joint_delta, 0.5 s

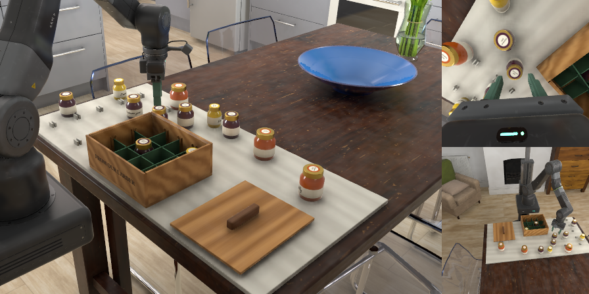R joints -27 46 83 0 52 65, 558 179 118, 0 0 -100, -62 -78 0, 54. Torso joints 447. Base. Camera -188 -888 697, 59 63 -50, 74 -67 2

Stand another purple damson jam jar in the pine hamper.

R501529502500469499500 B500500500
